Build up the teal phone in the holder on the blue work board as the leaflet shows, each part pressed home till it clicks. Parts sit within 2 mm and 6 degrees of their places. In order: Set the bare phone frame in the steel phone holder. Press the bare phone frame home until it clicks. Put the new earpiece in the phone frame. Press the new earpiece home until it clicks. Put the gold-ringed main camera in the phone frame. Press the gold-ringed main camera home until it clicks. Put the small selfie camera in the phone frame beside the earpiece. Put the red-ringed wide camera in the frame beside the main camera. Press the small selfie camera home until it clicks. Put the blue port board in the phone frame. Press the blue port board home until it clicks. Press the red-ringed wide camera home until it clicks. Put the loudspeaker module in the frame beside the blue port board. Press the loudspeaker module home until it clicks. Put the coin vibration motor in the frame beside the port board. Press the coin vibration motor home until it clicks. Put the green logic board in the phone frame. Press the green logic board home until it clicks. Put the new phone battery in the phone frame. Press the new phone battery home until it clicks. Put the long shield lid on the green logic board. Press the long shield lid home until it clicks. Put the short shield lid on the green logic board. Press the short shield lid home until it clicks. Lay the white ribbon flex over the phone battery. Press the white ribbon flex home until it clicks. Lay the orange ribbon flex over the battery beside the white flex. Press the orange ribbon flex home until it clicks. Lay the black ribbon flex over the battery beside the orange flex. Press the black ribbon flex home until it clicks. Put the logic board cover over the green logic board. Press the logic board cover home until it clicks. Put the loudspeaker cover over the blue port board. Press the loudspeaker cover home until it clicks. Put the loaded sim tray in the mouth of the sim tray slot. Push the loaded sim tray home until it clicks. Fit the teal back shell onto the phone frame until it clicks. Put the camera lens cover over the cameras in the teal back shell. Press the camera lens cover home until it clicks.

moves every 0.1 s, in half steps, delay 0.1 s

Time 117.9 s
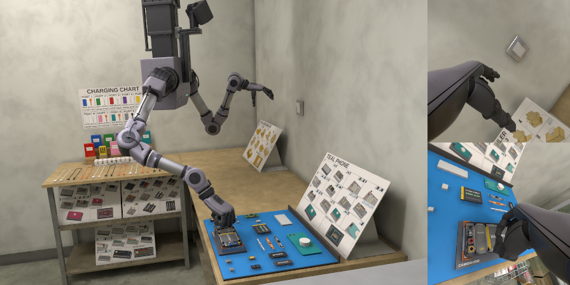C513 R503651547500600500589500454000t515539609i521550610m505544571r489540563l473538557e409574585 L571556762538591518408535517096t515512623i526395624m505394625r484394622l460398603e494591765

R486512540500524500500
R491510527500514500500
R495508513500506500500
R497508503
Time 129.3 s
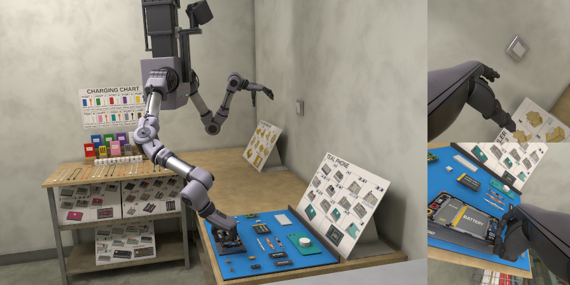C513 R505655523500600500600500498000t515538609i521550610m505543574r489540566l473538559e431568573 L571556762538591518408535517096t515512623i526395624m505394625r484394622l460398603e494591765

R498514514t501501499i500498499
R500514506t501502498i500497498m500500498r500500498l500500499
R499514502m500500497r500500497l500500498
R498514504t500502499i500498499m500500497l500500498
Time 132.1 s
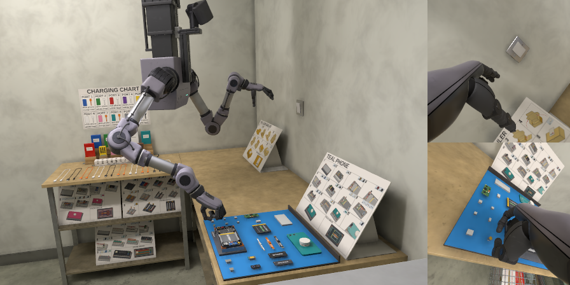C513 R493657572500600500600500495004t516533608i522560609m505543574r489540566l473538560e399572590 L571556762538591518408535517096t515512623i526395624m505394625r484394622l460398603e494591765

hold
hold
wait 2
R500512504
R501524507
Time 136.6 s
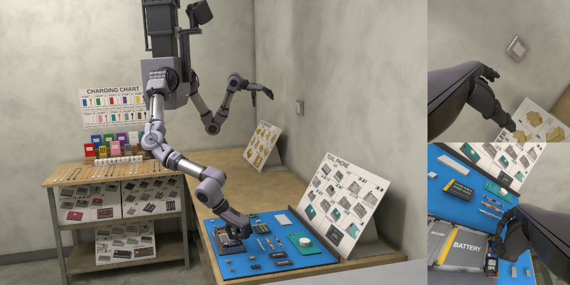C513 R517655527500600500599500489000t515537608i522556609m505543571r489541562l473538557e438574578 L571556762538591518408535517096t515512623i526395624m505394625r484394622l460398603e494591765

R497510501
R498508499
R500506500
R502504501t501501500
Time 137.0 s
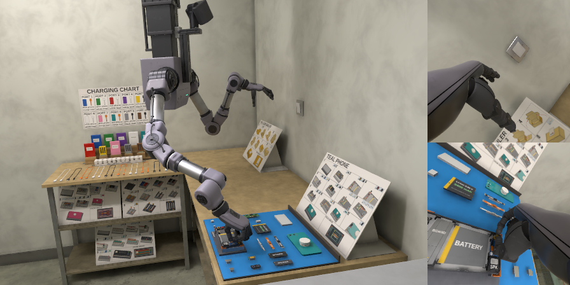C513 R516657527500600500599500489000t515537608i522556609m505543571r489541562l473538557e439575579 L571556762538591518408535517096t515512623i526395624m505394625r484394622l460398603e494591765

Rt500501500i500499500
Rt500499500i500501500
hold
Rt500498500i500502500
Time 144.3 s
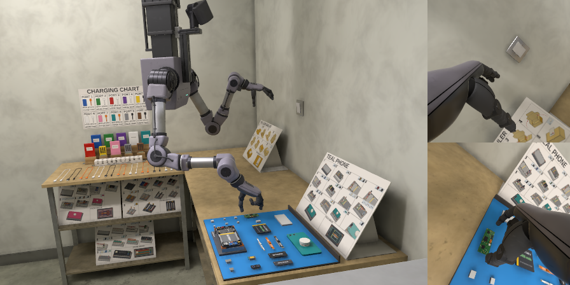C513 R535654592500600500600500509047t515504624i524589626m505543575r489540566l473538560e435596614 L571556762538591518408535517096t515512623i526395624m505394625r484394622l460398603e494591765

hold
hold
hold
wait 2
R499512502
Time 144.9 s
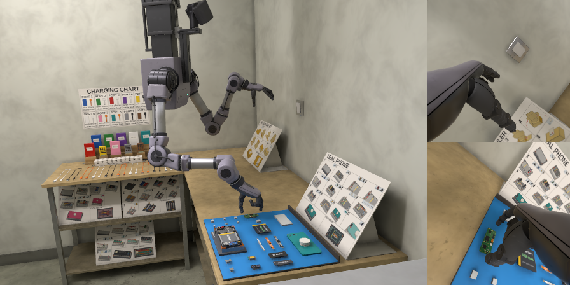C513 R535655592500600500600500509047t515504624i524589626m505543575r489540566l473538560e435596614 L571556762538591518408535517096t515512623i526395624m505394625r484394622l460398603e494591765

R500524504
R500528504
R501524503
R499516502
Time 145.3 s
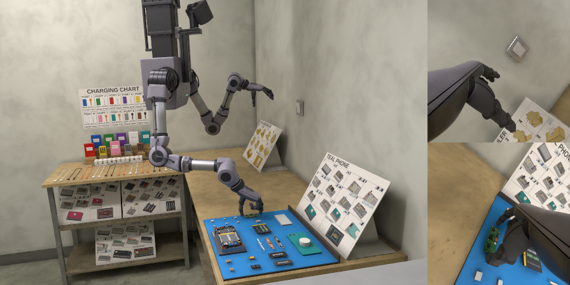C513 R535660593500600500600500509047t515504624i524589626m505543575r489540566l473538560e436597616 L571556762538591518408535517096t515512623i526395624m505394625r484394622l460398603e494591765

R500510500
hold
hold
hold
Rt500504500i500496500
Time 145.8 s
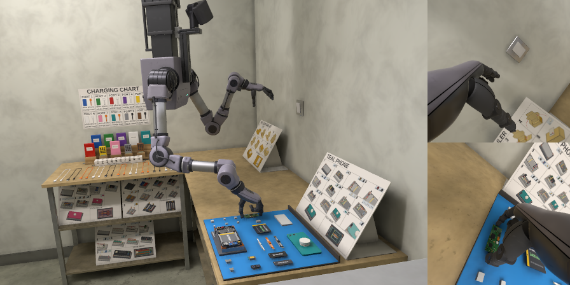C513 R535661593500600501600500509046t515505624i524588626m505543575r489540566l473538560e436597616 L571556762538591518408535517096t515512623i526395624m505394625r484394622l460398603e494591765

Rt500505500i500495500
Rt500505500
Rt500505500i500495500
Ri500495500
Rt500501500i500498500m500500499r500500499l500500499
R499498502i500498500m500500498r500500498l500500498
R498490499m500500498
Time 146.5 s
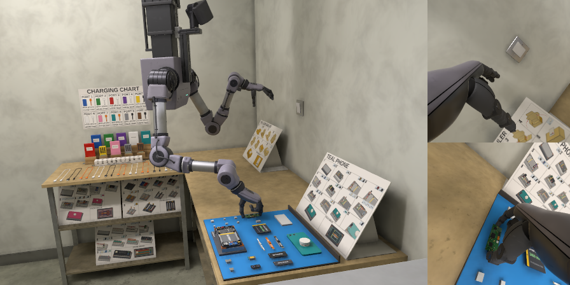C513 R535661593500600500600500509041t515508624i524585626m505543574r489540565l473538559e436597617 L571556762538591518408535517096t515512623i526395624m505394625r484394622l460398603e494591765

R496476494t500502500m500500498r500500498
R493464486l500500499
R483458474m500500499
R470456458
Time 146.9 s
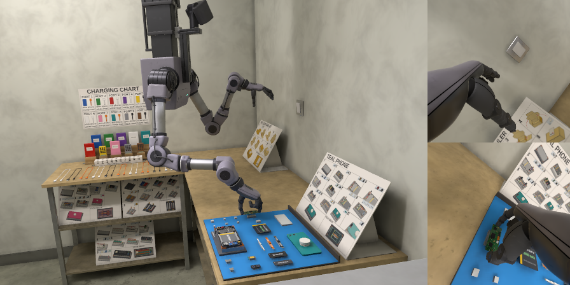C513 R533654590500600500600500509041t515508624i524585626m505543572r489540564l473538558e433595612 L571556762538591518408535517096t515512623i526395624m505394625r484394622l460398603e494591765

R459460440500498500500i500498500
R450468426
R444476415500500500500
R438484408
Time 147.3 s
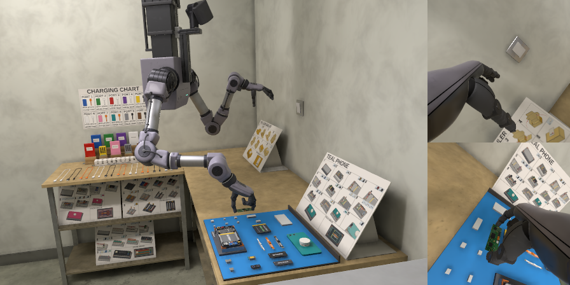C513 R522647575500600500600500510041t515508624i524585626m505543572r489540564l473538557e422585593 L571556762538591518408535517096t515512623i526395624m505394625r484394622l460398603e494591765

R440494409
R443504412
R447512423
R456518437
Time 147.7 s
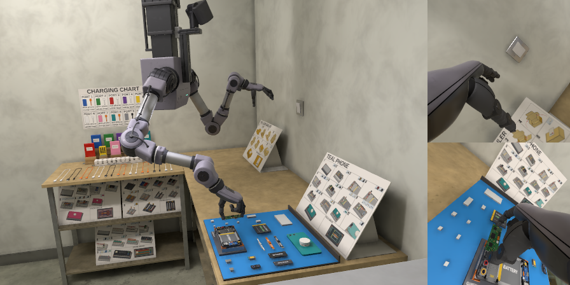C513 R510647557500600500600500509041t515508624i524585626m505543572r489540564l473538557e415568577 L571556761538591518408535517096t515512623i526395624m505394625r484394622l460398603e494591765

R473522459
R486522477
R493516491
R497510497
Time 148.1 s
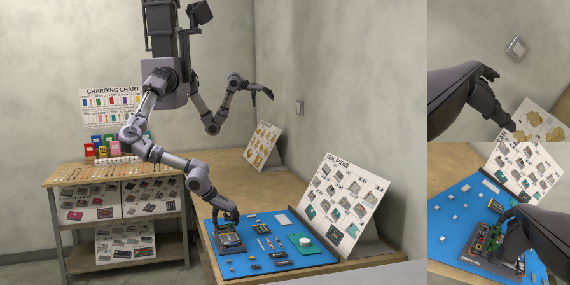C513 R506652551500600500600500509041t515508624i524585626m505543572r489540564l473538557e415567576 L571556762538591518408535517096t515512623i526395624m505394625r484394622l460398603e494591765

hold
hold
hold
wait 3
R500506500500502500500
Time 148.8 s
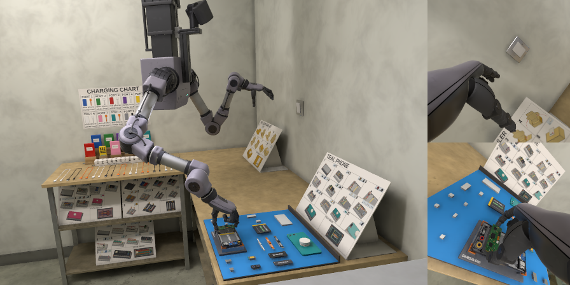C513 R506652551500600500600500509041t515508624i524585626m505543572r489540564l473538557e415568576 L571556762538591518408535517096t515512623i526395624m505394625r484394622l460398603e494591765

R497512501
R497512501500502500500
R500508500
R501504498
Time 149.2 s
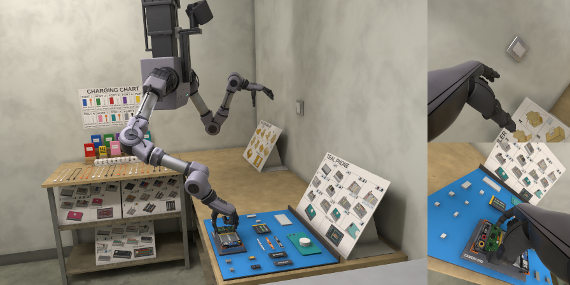C513 R505654551500600500600500508041t515508624i524585626m505543572r489540564l473538557e416569578 L571556762538591518408535517096t515512623i526395624m505394625r484394622l460398603e494591765

hold
R500502500t500501500i500499500
Rt500499500i500501500
R500502500
Rt500499500i500501500
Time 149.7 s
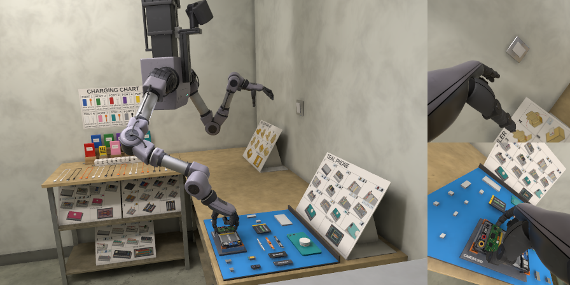C513 R506655551500600500600500508042t515508624i524585625m505543572r489540564l473538557e416570578 L571556762538591518408535517096t515512623i526395624m505394625r484394622l460398603e494591765

Rt500498500i500502500
Rt500497500i500503500
Rt500497500i500503500
Rt500497500i500502500
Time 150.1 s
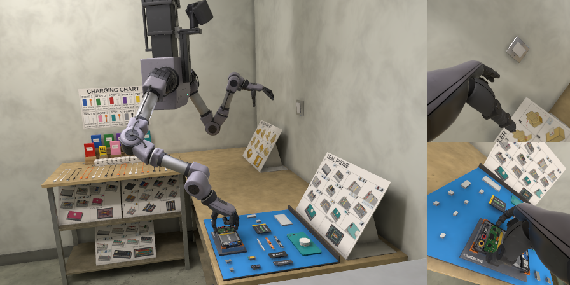C513 R505655551500600500600500508046t515505624i524588625m505543572r489540564l473538557e416570578 L571556762538591518408535517096t515512623i526395624m505394625r484394622l460398603e494591765

Rt500499500
R500498500m500500501r500500501
R500488500l500500501
R503480499m500500502r500500502l500500502
R519478501
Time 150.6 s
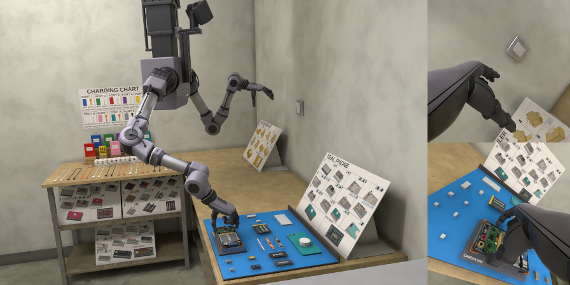C513 R506653551500600500600500508047t515504624i524589625m505543573r489540565l473538558e415568577 L571556762538591518408535517096t515512623i526395624m505394625r484394622l460398603e494591765

R536482508
R547490512500498500500m500500501
R546498510i500499500
R532502506500498500500
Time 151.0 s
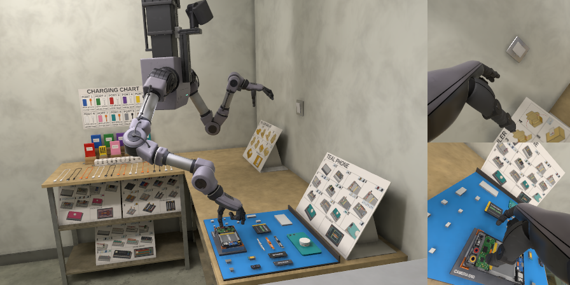C513 R514650553500600500600500509047t515504624i524589625m505543574r489540566l473538559e421573579 L571556762538591518408535517096t515512623i526395624m505394625r484394622l460398603e494591765

hold
R501500498
R501500498
hold
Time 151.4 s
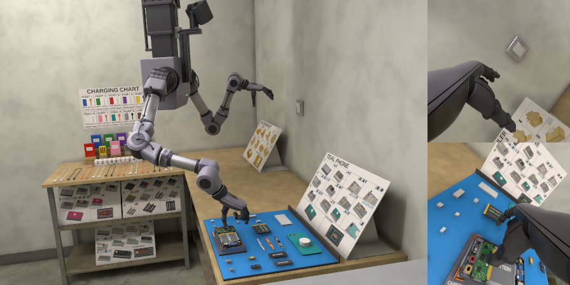C513 R516650553500600500600500509047t515504624i524588625m505543574r489540566l473538559e423574580 L571556762538591518408535517096t515512623i526395624m505394625r484394622l460398603e494591765

hold
R499506502
R499510502
R500512500
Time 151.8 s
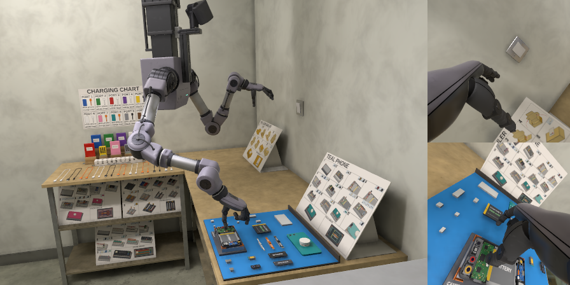C513 R516651553500600500600500509047t515504624i524588625m505543574r489540566l473538559e423575581 L571556762538591518408535517096t515512623i526395624m505394625r484394622l460398603e494591765

R498512499
R497514501
R495516502
R492518503
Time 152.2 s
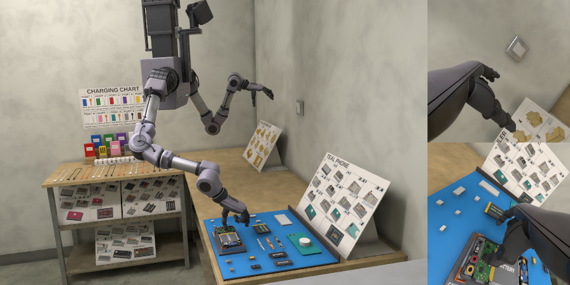C513 R516653553500600500600500509048t515503624i524588625m505543574r489540566l473538559e424576582 L571556761538591518408535517096t515512623i526395624m505394625r484394622l460398603e494591765

R490522504t500501501
hold
Rt500502501
hold
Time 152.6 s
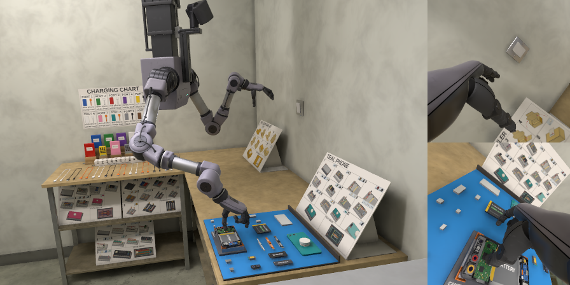C513 R516654553499600499600501509047t515504624i524588625m505543574r489540566l473538559e424577583 L571556761538591518408536517096t515512623i526395624m505394625r484394622l460398603e494591765

hold
R492508503
R492496503i500498500
R500484506
R510472506t501500500i500497500m500500499r500500499l500500499
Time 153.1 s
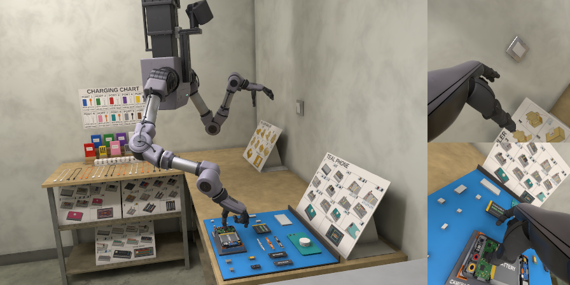C513 R515653553499600500600501509045t514506625i524587625m505543574r489540566l473538559e423576582 L571556762538591518408535517096t515512623i526395624m505394625r484394622l460398603e494591765

R530468506m500500498
R547470511m500500498r500500498l500500498
R566480518500498500500i500501500m500500501r500500501l500500501
R578490521500496500500i500498500m500500501l500500501
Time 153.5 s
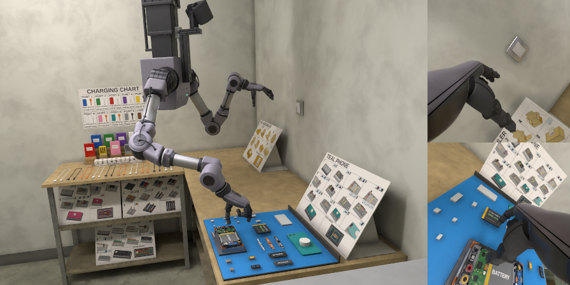C513 R522647555500600500600500509043t515506625i524585625m505543573r489540564l473538558e429578583 L571556761538591518408535517096t515512623i526395624m505394625r484394622l460398603e494591764

R578504521m500500499r500500501l500500501
R574516519500498500500t500501500i500501500m500500501r500500501
R556526516i500502500m500500501
R537528511
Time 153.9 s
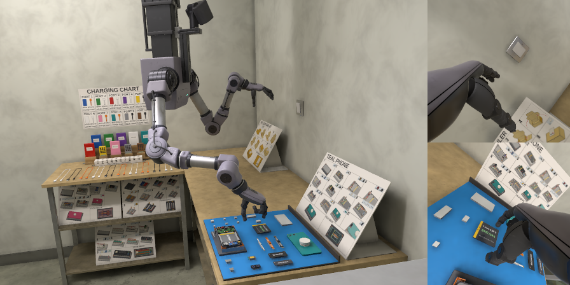C513 R538649559500600500599500512043t515506625i524585625m505543574r489540566l473538559e445585591 L571556762538591518408535517096t515512623i526395624m505394625r484394622l460398603e494591764

R517526505
R507518503
R502510501
R502506501
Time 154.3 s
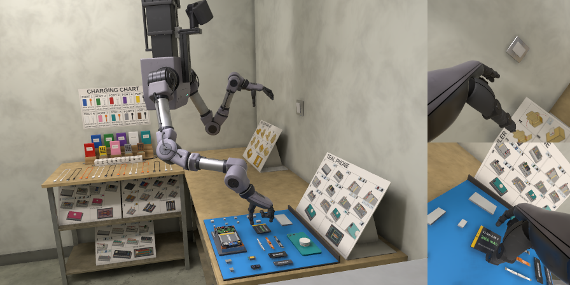C513 R542654560500600500599500512043t515507625i524585625m505543574r489540566l473538559e450586594 L571556762538591518408535517096t515512623i526395624m505394625r484394622l460398603e494591765

hold
hold
hold
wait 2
R499512502
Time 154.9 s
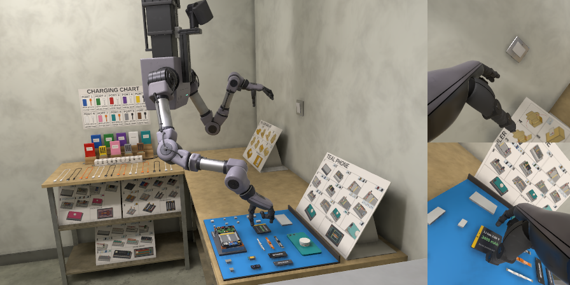C513 R542654560500600500599500512043t515507625i524585625m505543574r489540566l473538559e450586594 L571556762538591518408535517096t515512623i526395624m505394625r484394622l460398603e494591765

R498524504500498500500
R498528504
R499522502
R499516502
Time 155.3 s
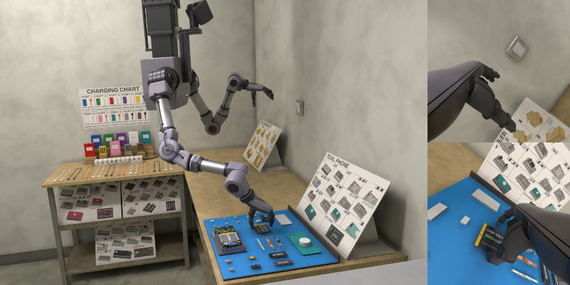C513 R542659561500600500599500512043t515507625i524585625m505543574r489540566l473538559e452587596 L571556762538591518408535517096t515512623i526395624m505394625r484394622l460398603e494591765

R500510500
hold
hold
R500500500t500499500i500498500
Rt500503500i500495500
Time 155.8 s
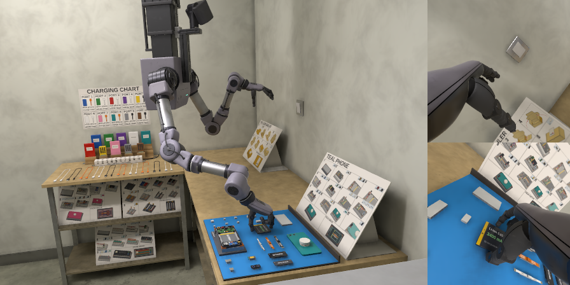C513 R542660561500600500599500512043t515507625i524585625m505543574r489540566l473538559e453587596 L571556762538591518408535517096t515512623i526395624m505394625r484394622l460398603e494591765

Ri500495500
Ri500495500
Rt500502500i500495500
Ri500499500
Rt500501500i500498500r500500499
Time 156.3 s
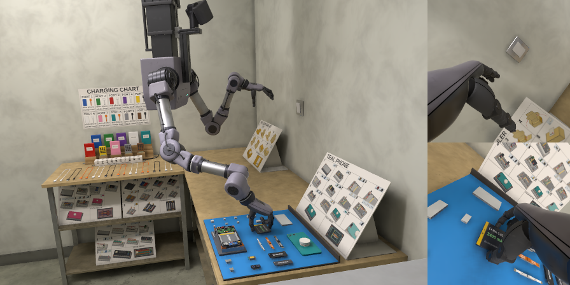C513 R542660561500600500599500512038t515509625i523580626m505543574r489540566l473538559e453587596 L571556762538591518408535517096t515512623i526395624m505394625r484394622l460398603e494591765

Rt500502500i500497500m500500497r500500497l500500498
R500498500t500503500i500495500
R500492500m500500497r500500497l500500498
R498486499t500504500m500500497r500501498l500501498
R493474495r500501498
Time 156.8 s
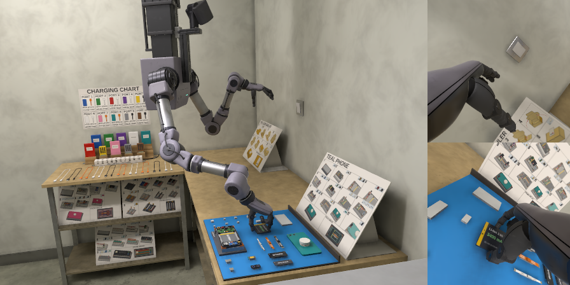C513 R542659561500600500599500512037t515509625i523578626m505544571r489540563l473538557e452587596 L571556762538591518408535517096t515512623i526395624m505394625r484394622l460398603e494591765

R487466490m500500498
R474460483r500500499l500500499
R463458474500502500500
R448462464
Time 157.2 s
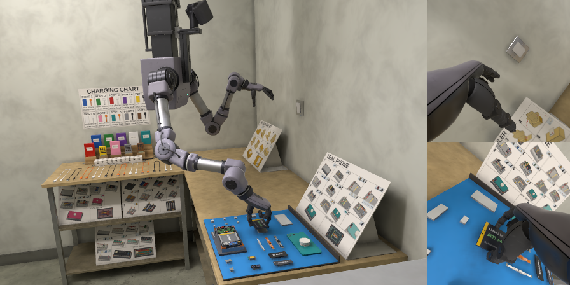C513 R538652558500600500599500512037t515509625i523578626m505544568r489541561l473538555e443584590 L571556762538591518408535517096t515512623i526395624m505394625r484394622l460398603e494591765

R436470455500502500500
R425478446
R421488444502502501500
R424500448
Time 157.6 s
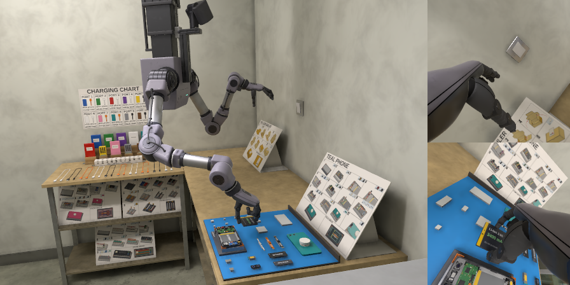C513 R523646549500600499599500511037t515509625i523578626m505544568r489541561l473538555e429573578 L571556762538591518408535517096t515512623i526395624m505394625r484394622l460398603e494591765

R434508454501502498500
R446516463
R460520471500502500500
R478520485
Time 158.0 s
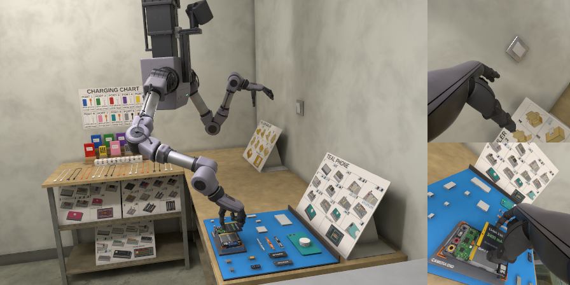C513 R510648540500600500600500509037t515509625i523578626m505544568r489541561l473538555e423566573 L571556761538591518408535517096t515512623i526395624m505394625r484394622l460398603e494591765

R491516494
R498510499
R498506499
hold
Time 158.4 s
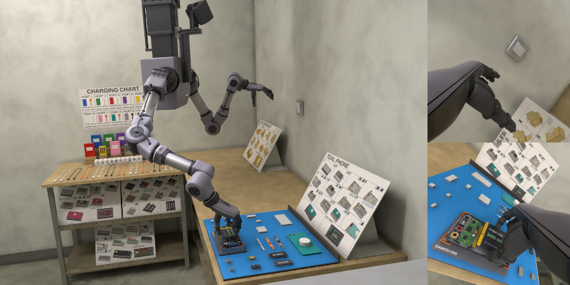C513 R508651538500600500600500509037t515509625i523578626m505544568r489541561l473538555e423567574 L571556762538591518408535517096t515512623i526395624m505394625r484394622l460398603e494591765

hold
hold
Rt502504500
hold
hold
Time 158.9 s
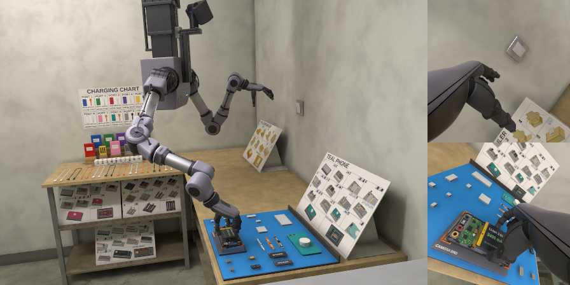C513 R508651538500600500600500509037t516509625i523578626m505544568r489541561l473538555e423567574 L571556762538591518408535517096t515512623i526395624m505394625r484394622l460398603e494591765

R502504501
R504510502
R502510501
R500508500
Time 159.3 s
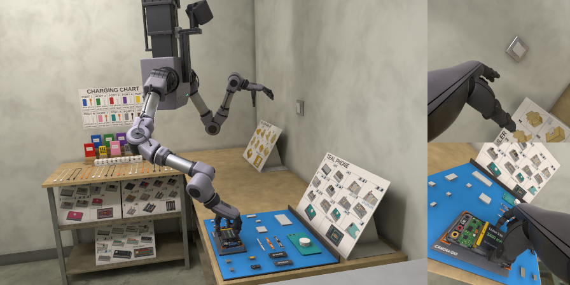C513 R509653538500600500600500509037t516509625i523578626m505544568r489541561l473538555e424569575 L571556762538591518408535517096t515512623i526395624m505394625r484394622l460398603e494591765

R500506500t499504500
Rt500503500
R500502500t500501500i500499500
Rt501500500i500501500
